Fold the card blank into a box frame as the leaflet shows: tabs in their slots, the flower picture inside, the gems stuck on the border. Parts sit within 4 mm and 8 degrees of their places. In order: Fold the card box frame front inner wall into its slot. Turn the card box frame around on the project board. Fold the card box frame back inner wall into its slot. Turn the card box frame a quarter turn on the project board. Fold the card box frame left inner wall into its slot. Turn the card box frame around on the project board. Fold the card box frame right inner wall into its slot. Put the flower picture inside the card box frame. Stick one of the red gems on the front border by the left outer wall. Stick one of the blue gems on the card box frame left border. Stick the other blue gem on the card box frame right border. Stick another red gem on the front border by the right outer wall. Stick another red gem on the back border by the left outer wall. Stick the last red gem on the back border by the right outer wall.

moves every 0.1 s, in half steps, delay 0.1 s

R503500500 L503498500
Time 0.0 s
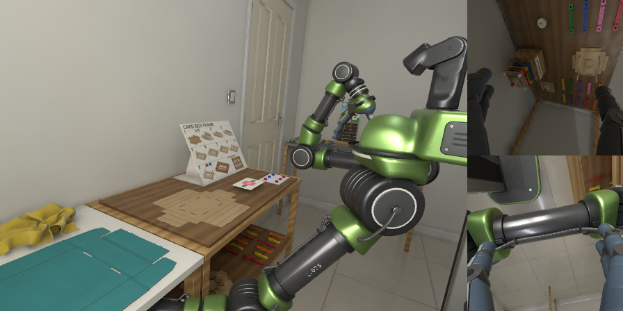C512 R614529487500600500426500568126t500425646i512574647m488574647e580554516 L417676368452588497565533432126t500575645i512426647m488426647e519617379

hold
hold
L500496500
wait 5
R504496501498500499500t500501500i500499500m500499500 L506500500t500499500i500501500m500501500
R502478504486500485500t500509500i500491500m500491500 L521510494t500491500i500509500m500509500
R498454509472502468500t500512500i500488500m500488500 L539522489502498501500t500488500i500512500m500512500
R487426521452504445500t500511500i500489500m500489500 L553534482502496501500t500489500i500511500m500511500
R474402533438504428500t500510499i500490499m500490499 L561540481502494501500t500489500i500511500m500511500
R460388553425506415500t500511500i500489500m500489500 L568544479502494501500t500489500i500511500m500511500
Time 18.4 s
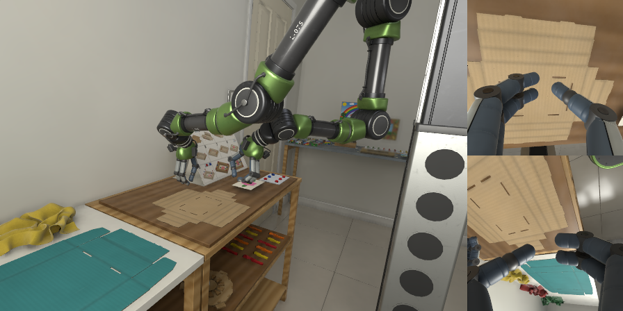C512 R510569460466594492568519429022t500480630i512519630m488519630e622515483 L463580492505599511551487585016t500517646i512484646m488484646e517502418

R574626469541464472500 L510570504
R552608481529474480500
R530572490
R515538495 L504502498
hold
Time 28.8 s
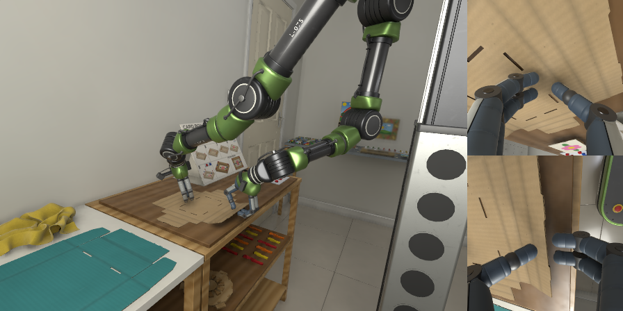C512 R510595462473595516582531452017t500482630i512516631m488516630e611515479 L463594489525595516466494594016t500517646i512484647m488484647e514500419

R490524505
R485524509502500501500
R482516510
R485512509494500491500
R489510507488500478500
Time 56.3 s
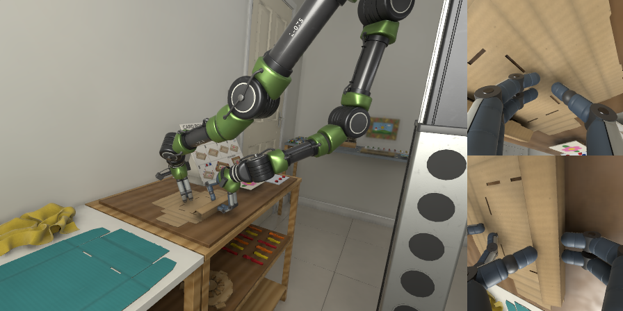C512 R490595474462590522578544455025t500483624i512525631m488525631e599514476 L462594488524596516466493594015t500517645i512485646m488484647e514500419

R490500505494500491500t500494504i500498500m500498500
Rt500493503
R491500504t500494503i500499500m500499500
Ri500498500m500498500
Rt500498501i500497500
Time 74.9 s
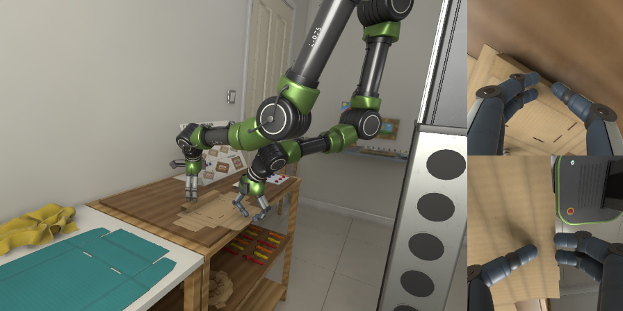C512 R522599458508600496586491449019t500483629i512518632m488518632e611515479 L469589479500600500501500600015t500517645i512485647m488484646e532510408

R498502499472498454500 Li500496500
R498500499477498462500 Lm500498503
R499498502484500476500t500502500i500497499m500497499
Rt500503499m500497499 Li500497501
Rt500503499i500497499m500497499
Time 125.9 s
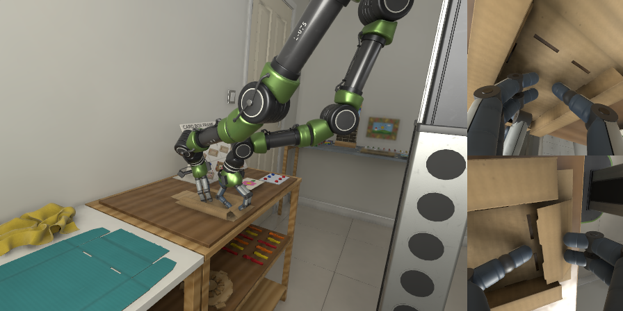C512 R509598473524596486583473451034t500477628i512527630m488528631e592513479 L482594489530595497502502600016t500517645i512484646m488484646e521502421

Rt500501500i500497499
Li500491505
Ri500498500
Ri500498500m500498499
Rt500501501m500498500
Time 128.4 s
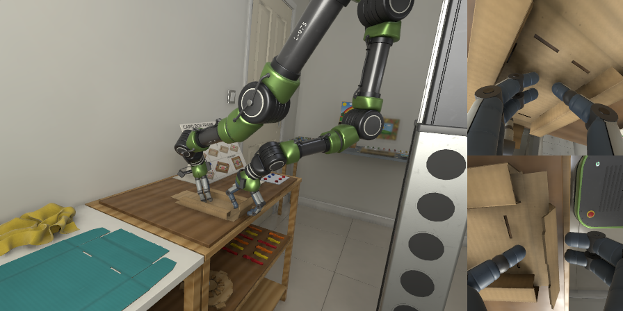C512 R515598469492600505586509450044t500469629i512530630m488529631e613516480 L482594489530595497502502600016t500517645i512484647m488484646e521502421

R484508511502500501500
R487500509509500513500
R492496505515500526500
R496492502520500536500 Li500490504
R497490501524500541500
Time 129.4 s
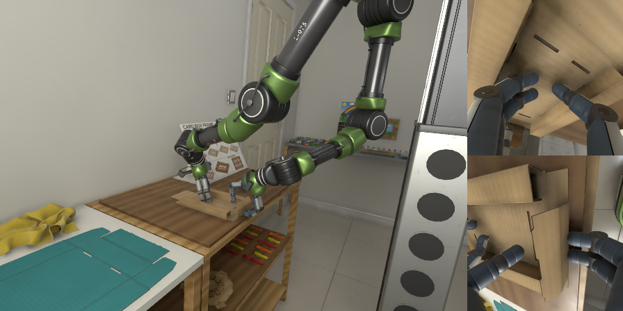C512 R512596471461589523577546455049t500467630i512533632m488533632e617516482 L482594489530595497502502600016t500517645i512484646m488484646e521502421

R491478504509500515500i500502502m500501502
R488478504t500499501i500500501
R483480508503500507500i500498500 Li500490505
R478484512m500496499
R474488515t500501500i500495500m500495500
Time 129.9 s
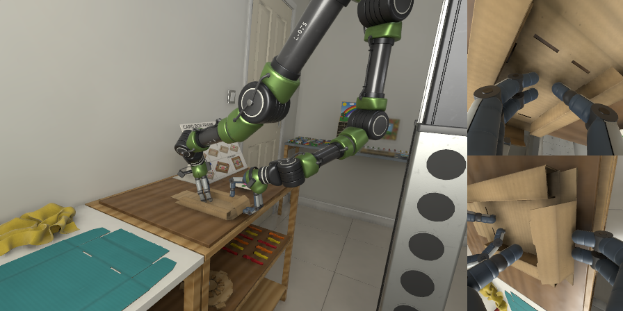C512 R511591472453584528572554458057t500465632i512539634m488539634e619516482 L482594489530595498502502600016t500517645i512484646m488484646e521502421

R476498511t500504499i500493500m500493500
R482510510500500500500t500506498i500492500m500492500
R486520508t500506498i500493500m500493500
R490524505t500505497i500495499m500495499
R491522504t500499499i500500498m500500498
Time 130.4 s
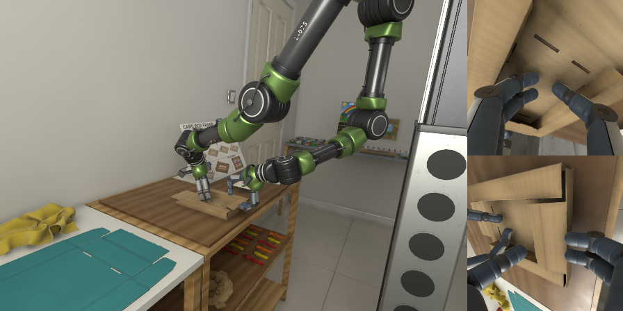C512 R508590474453584527572554458041t500471630i512528631m488528631e618515482 L482594489530595498502502600016t500517645i512484646m488484646e520502421

R493518503
Ri500505501m500505501
hold
Ri500506503m500506503
Ri500507504m500507504
Ri500508504
Ri500508505m500508505
R498504499t500497501i500512506m500512506
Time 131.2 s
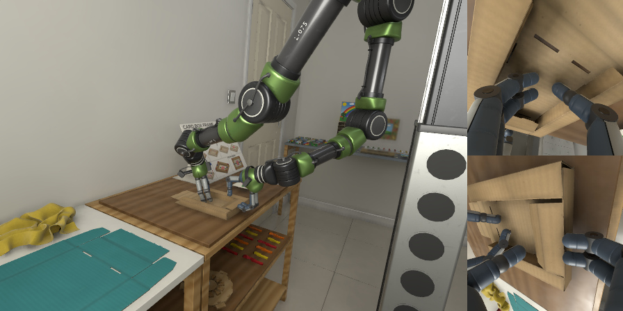C512 R508591474453584528572555458041t500469629i512527628m488527628e617516481 L482594489530595498502502600016t500517645i512484646m488484646e521502421

R502488497i500513506m500513506
R511482493t500495504i500517508m500517508
R519484488499500497500i500515507m500515507
R523494486498500496500t500495506i500513508m500513508
R523504486496500495500i500501504m500501504
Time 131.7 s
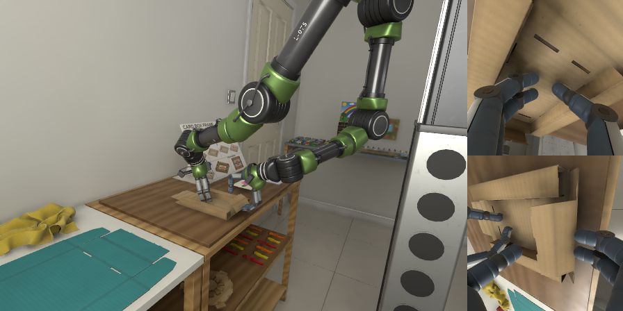C512 R510588472454584527573554458062t500464633i512543637m488543637e619516483 L482594489530595497502502600016t500517645i512484646m488484646e521502421

R518514490496500495500t500497504i500495502m500495502
R507524497497500493500i500492499m500492499
R493524503i500494499m500494499
R486516508
R482508510
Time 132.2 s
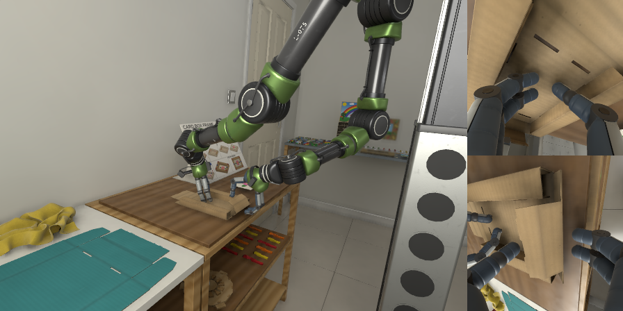C512 R512591471456586526575551457062t500460638i512540639m488540639e620515483 L482594489530595497502502600016t500517645i512484646m488484646e521502421

R479500511
R479498511498500499500t500503500i500498500m500498500
R479496511498500496500t500506499i500496499m500496499
R479498511t500502499i500499500m500499500
R479500511t500506498i500495499m500495499
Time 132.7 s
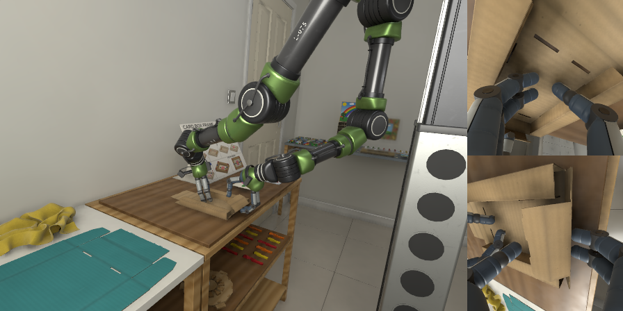C512 R509591473458587525575549456057t500464637i512538639m488538639e618516482 L482594489530595497502502600016t500517645i512484646m488484646e521502421

R485506509t500510498i500491499m500491499
R489512507t500517495i500485497m500485497
R493512503t500516495i500485497m500485497
Rt500508496i500490497m500490497
Rt500491497i500498493m500499493
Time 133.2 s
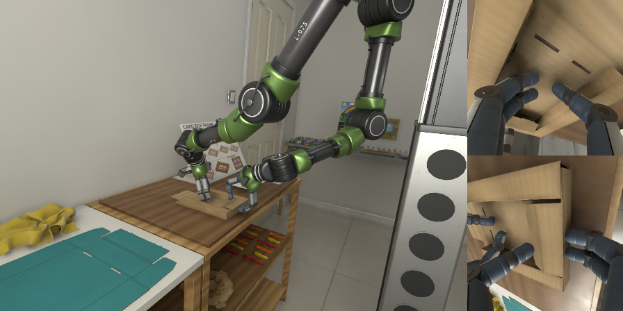C512 R508592474459588524576548456033t500480632i512530637m488530637e616516481 L482594489530595498502502600016t500517645i512484646m488484646e521502421

R490504505t500486498i500502492m500502492
Ri500503492m500503492
Ri500502494m500502494 Li500489505
Li500489505
Rm500499498
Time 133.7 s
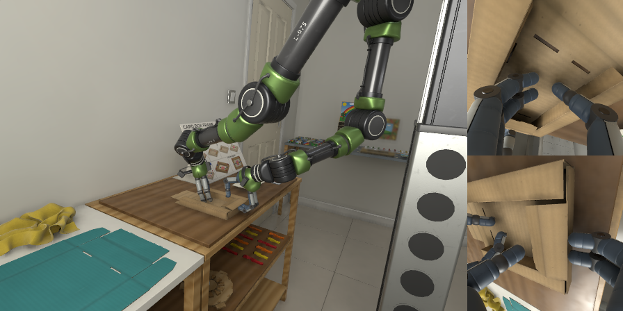C512 R507593474458587525576549456049t500468630i512534628m488534628e616516481 L482594489530595497502502600016t500517645i512484646m488484646e521502421

Ri500498500m500499500
Rt500502500i500498502m500498502
R497504501497500493500t500503499i500497503m500497503
R497506501491500485500t500505498i500495502m500495502
R496510502486500477500t500508496i500493500m500493500
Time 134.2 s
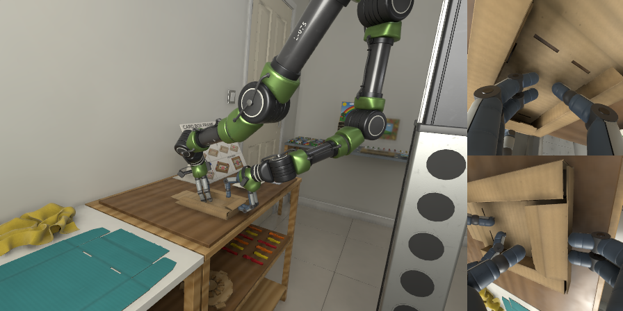C512 R507593474459588524576547456046t500469629i512533629m488533629e616516481 L482594489530595497502502600016t500517645i512484646m488484646e521502421

R495510504482500472500t500509496i500492499m500492499
R493512503481500469500t500506498
R494512501481500469500t500502499i500496499m500496499
R494512501483500468500t500494504i500499502m500499502
R496512502481500467500t500494504i500499502m500499502
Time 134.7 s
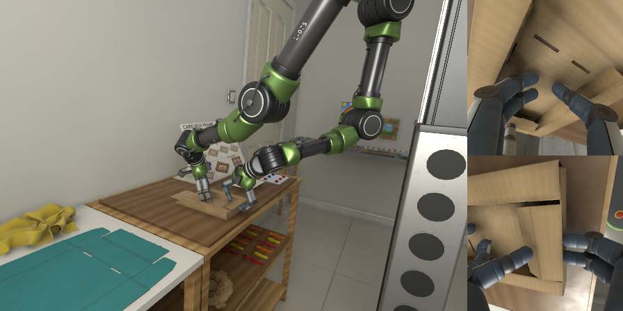C512 R508595474478597513583526451033t500478626i512527629m488527629e612516480 L482594489530595498502502600016t500517645i512484646m488484646e521502421

R499512502479500466500
R501512498479500466500t500499501i500500501m500500501
R505512496481500469500t500502500i500499500m500499500
R505510496484500473500t500504499i500498499m500498499
R503508495487500480500
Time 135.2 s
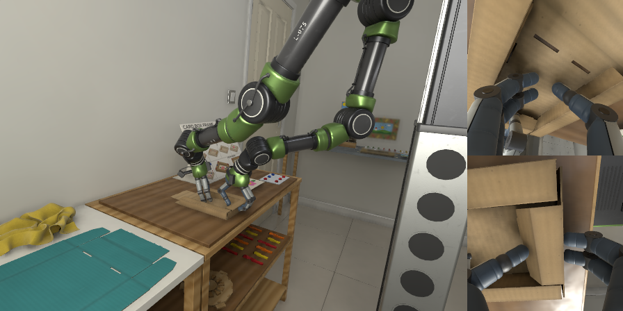C512 R509597473500600500586500449037t500473629i512527631m488527631e605515479 L482594489530595497502502600016t500517645i512484646m488484646e521502421

hold
Rt500501500
hold
R497500501i500499500m500499500
Rt500499500
Rt500501500i500498500m500498500
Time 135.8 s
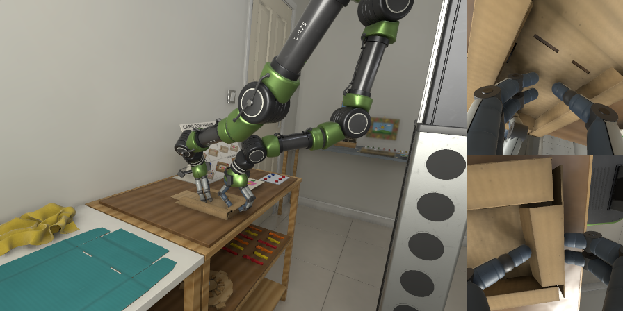C512 R509598473507600495586492450034t500475629i512527630m488527630e601515479 L482594489530595497502502600016t500517645i512484646m488484646e521502421

R497502501502500501500t500503499i500496499m500496499 Li500490505
R497502501504500505500t500506497i500495498m500494498
R498502499506500509500t500510495i500492497m500492497
R500500500507500511500i500492497m500492497
R497498501505500510500i500492498m500492498
R496498502t500504499
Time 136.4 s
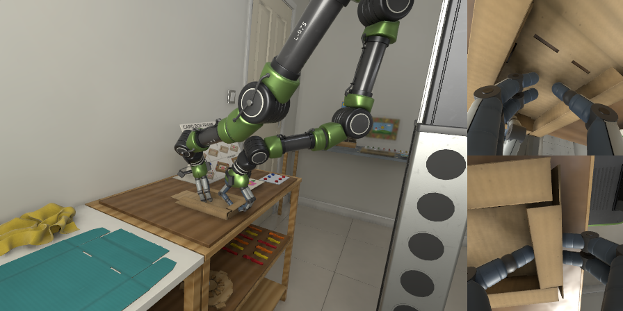C512 R510598473503600498586497450025t500481626i512523629m488523629e603515479 L482594489530595497502502600016t500517645i512484646m488484646e521502421

R493500503499500497500t500502501i500495499m500495499
R492502505494500487500t500500501i500497499m500496499
R492502505490500482500t500499502i500498500m500498500
R492502505488500481500t500498501i500499500m500499500
hold
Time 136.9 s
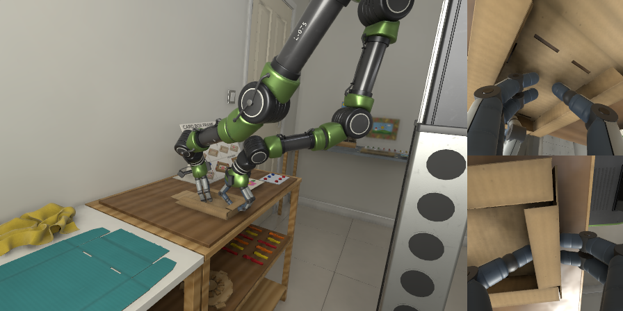C512 R509598473505600497586494450025t500480628i512522630m488522630e602515479 L482594489530595498502502600016t500517645i512484646m488484646e521502421

R496502502495500492500t500499501i500499500m500499500
Rt500499501i500499500
Rm500499500
hold
Rt500499500
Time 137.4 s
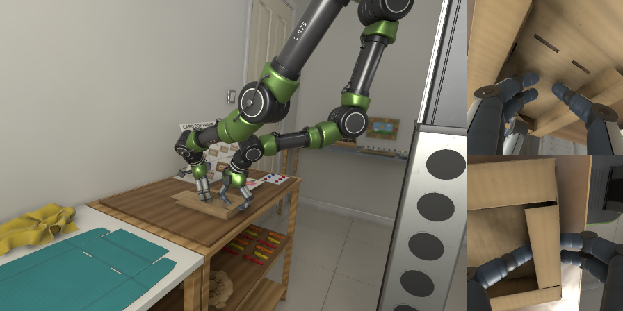C512 R509598473511599494586487450028t500478629i512523631m488523631e599514479 L482594489530595497502502600016t500517645i512484646m488484646e521502421

R497504501497500493500i500500499
R498506499491500485500
R500506500488500481500t500503499i500498499m500498499
R504508498488500478500t500505497i500496499m500496498
R504506498490500482500t500509495i500493498m500493497
R507506497492500486500t500512493i500490496m500490496
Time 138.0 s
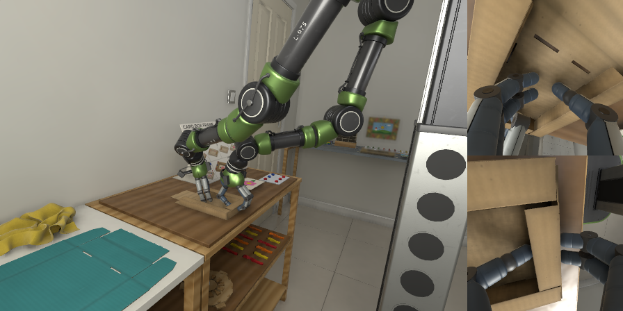C512 R509598473519597489584478451027t500479629i512523630m488523630e595513479 L482594489530595497502502600016t500517645i512484646m488484646e521502421

hold
R507504497t500511495
Rt500510496i500492497
hold
Rm500492497
hold
Rt500506498i500495498m500495498
R503500499t500502500i500499500m500499500
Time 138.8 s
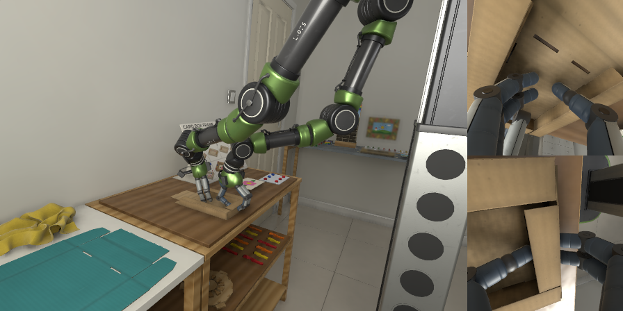C512 R510598473525596486583471452024t500480627i512521630m488521630e592513479 L482594489530595497502502600016t500517645i512483646m488484646e521502421

R503498499500500500500t500499500i500501500m500501500 L504518493
R502498501t500498500i500503500m500503500 L504502493
R502498501t500497499i500504499m500504499 L504482493
R502496501t500496500i500505500m500505500 L504460493i500490505
R503486499t500494501m500504500 L503438492
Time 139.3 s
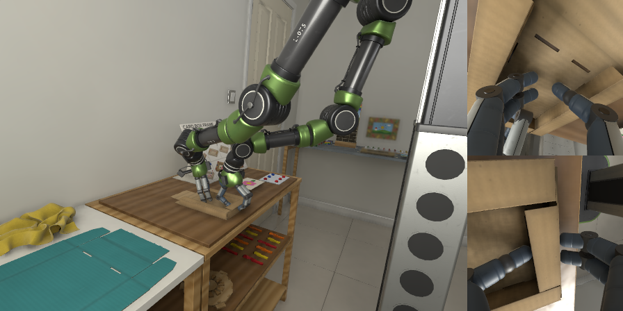C512 R510598473525596485583471452030t500477627i512524630m488524630e592513479 L482593489530595497503502600019t500517645i512479650m488484646e522503419

R504472498t500493502 L498420485500500500500i500504498
R504458493500504500500t500497502m500502500 L491410473496500502500i500508496
R502448482491520499500i500501500 L481404459492500505500i500508495
R500448467481542497500 L470402446490500505500i500505497
R494460446468572494500 L464400437487500506500
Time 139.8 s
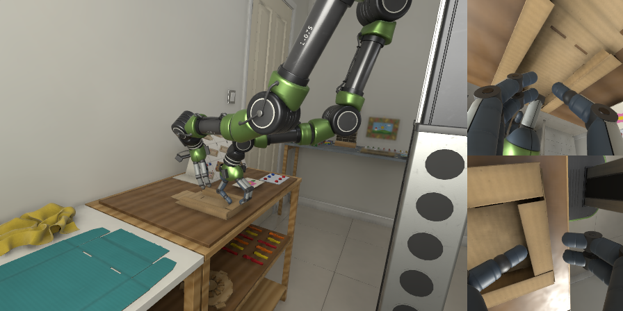C512 R510591471524595482580470447039t500471629i512527630m488528630e594513479 L480576484529596496503503600017t500517645i512483647m488484646e527507413

R487472435461596490500 L462400433484500507500
R479480432458610488500 L463400432486500508500
R472482440462618485500 L468410438487500506500
R466484453466622483500 L478438456
R462484467471624479500
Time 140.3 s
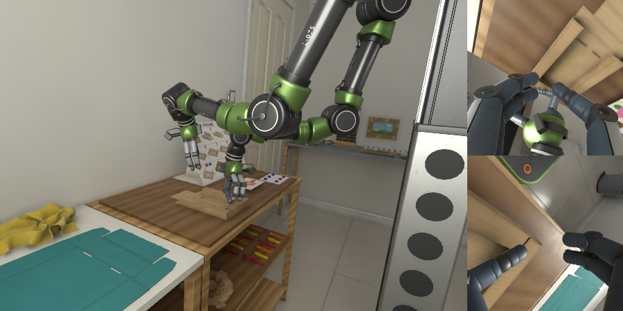C512 R506585458504585447528448419039t500471630i512527630m488528630e594513479 L472557471524596488502512599016t500517645i512484647m488484646e528509409

R461488483474624477500
R462490497479624473500
R469496511484624469500
R478500524489624465500
R490506534496624462500
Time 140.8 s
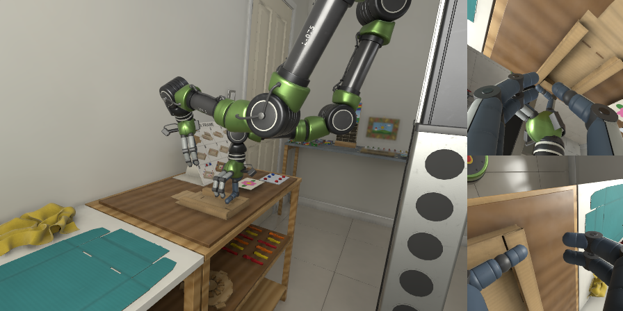C512 R497583455468578446449438440039t500471630i512527630m488528630e591512479 L471554469524596486502514599016t500517645i512484647m488484646e527508409

R502508542501622458500
R518510547507620455500
R532510551512618451500
R549508554519616448500
R560510552521608447500
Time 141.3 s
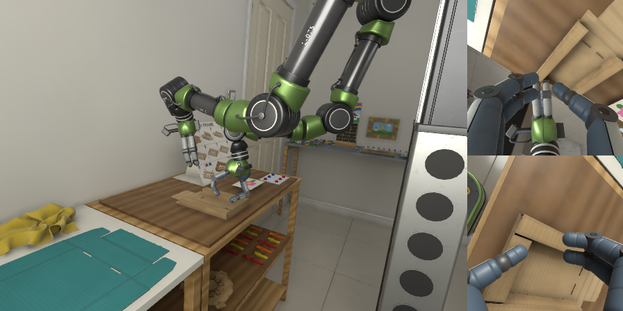C512 R499585465462591482407462505039t500471630i512527630m488528630e589512480 L471554469524596486503514599016t500517645i512484647m488484646e527508409

R560524543520588453500
R550532529516564463500
R532528518511538479500
R516514508506518490500
hold
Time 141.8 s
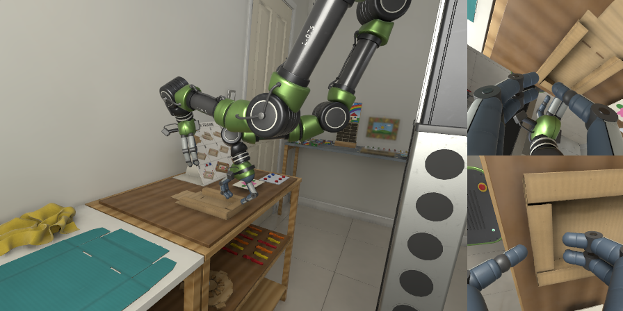C512 R509590473485599507414484549039t500471630i512527630m488528630e586511480 L471554469524596486503514599016t500517645i512484647m488484646e527508409

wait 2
L503498499
hold
R502506501
R500520500
R500534500
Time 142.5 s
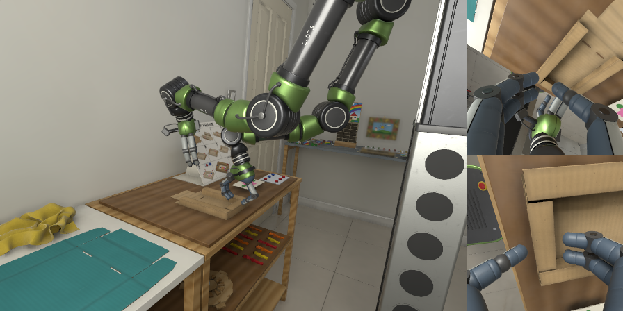C512 R509591473486599508415484550039t500471630i512527630m488528630e585511480 L471554469524596486503514599016t500517645i512484647m488484646e527508409

R500538500
R503534499
R503522499t500503499i500498500m500498500
R503512499t500505500i500495500m500495500
Rt500506500m500495500
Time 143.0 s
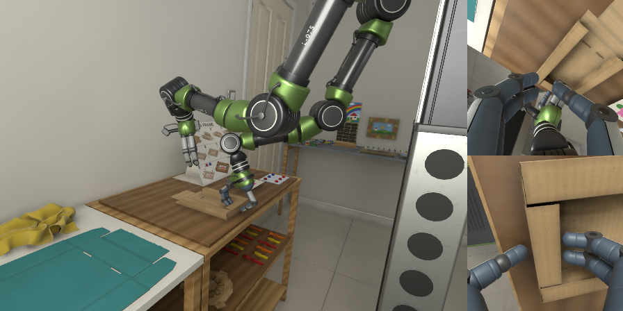C512 R509598473486599508415484550038t500472629i512527630m488527630e583510480 L471554469524596486503514599016t500517645i512484647m488484646e527508409

Rt500506498i500495499m500495499
Rt500504500i500496500m500496500
Rt500500501i500495500m500495500
Rt500503499i500498499m500498499
Rt500510495i500494497m500494497
Rt500516490i500490495m500490495
R503496499t500516491i500489495m500489495
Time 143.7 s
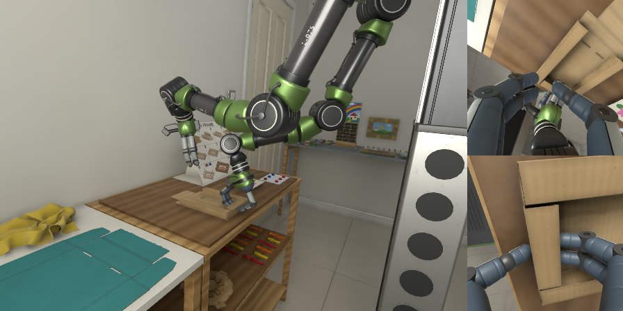C512 R509598473486599508415484550026t500478629i512521630m488521630e583510480 L471554469524596486503514599016t500517645i512484647m488484646e527508409

R503484499i500488495m500488495
R501470498
R499460494502500504500
R500458496505494508500
R506464509507476516500
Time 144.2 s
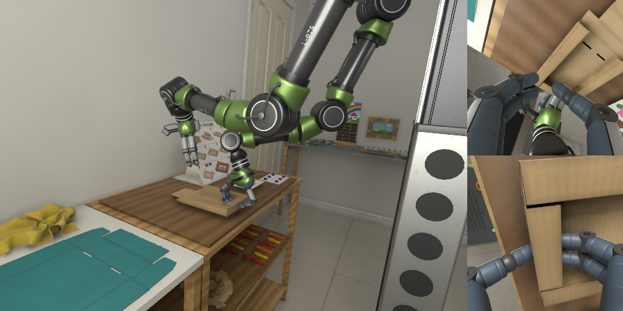C512 R509595473486599508415484550024t500480627i512521630m488521630e584510480 L471554469524596486503514599016t500517645i512484647m488484646e527508409

R515474526509456520500
R519486545509438520500
R518494561505424518500
R514498575503412514500
R507500582501402510500
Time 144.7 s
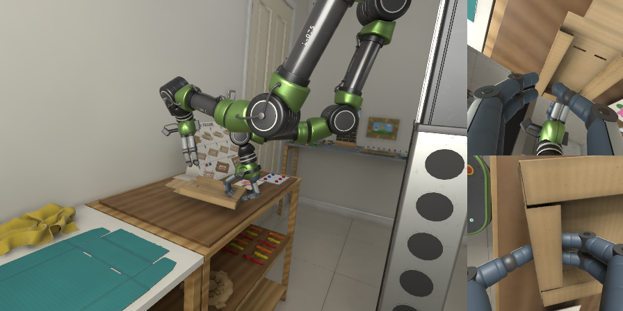C512 R510590478472596506406471521024t500480627i512521630m488521630e594513480 L471554469524596486503514599016t500517645i512484647m488484646e527508409

R496500589499394509500
R485500592500388507500
R470498592500384504500
R458498589501380503500
R443498582502376501500
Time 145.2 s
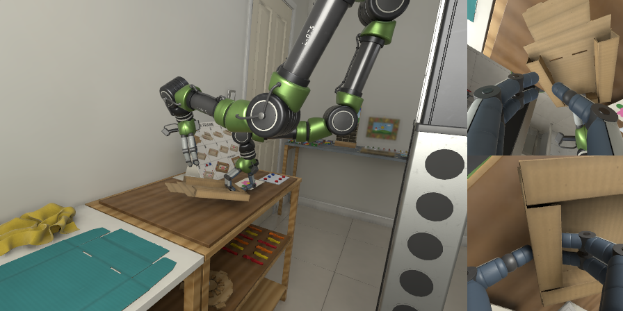C512 R508590496470593481419465453024t500480627i512521630m488521630e594513484 L471554469524596486503514599016t500517645i512484647m488484646e527508409

R432498571502376501500
R423498555503376499500
R421496540504378500500
R420496523506380502500
R422496508506382502500
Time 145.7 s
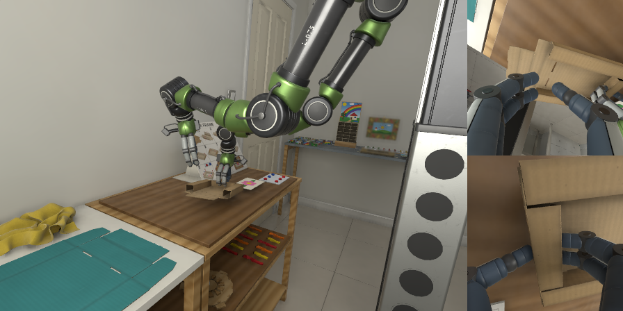C512 R495590509495593465484464408024t500480627i512521630m488521630e575506491 L471554469524596486503514599016t500517645i512484647m488484646e527508409

R428496495508388503500
R436496486510394504500
R446496478512404507500
R456498472512412510500
R470504472514422516500
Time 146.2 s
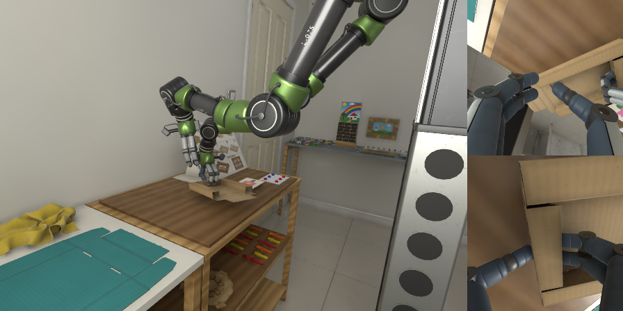C512 R480590509519595475556469423024t500480627i512521630m488521630e557494493 L471554469524596486503514599016t500517645i512484647m488484646e527508409

R483514478514436518500
R495526490513458517500
R503532499508480514500
R505534503
R505530503t500513494
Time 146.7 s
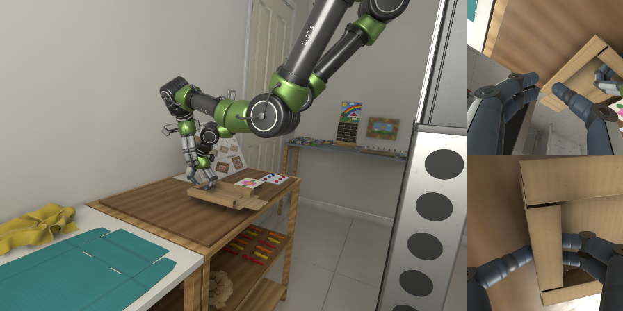C512 R476594506516598492585482450024t500480627i512521630m488521630e559496489 L471554469524596486503514599016t500517645i512484647m488484646e527508409

R502520501501500503500
R503512499
hold
hold
hold
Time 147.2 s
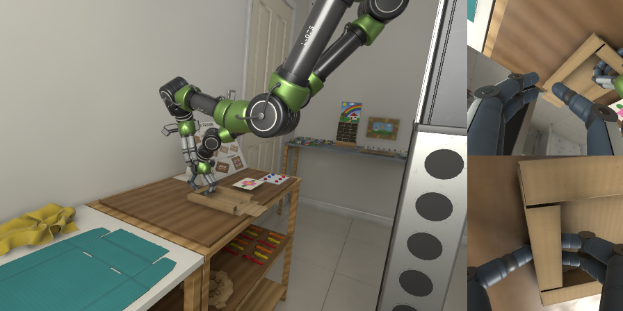C512 R476598506514599492585484450024t500480628i512521630m488521630e556494490 L471554469524596486503514599016t500517645i512484647m488484646e527508409

hold
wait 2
R504496500
hold
hold
R504496500
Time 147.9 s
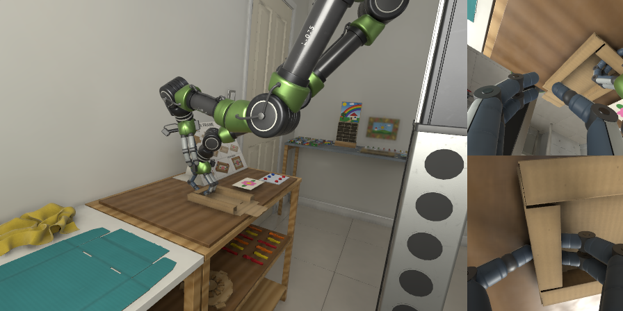C512 R476598506513599492585485450024t500480628i512521630m488521630e557495490 L471554469524596486503514599016t500517645i512484647m488484646e527508409

hold
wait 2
Rt500509496i500492497m500492497
Rt500502499i500498499m500498499
Rt500499500i500501500m500501500
Rt500498500i500502500m500502500
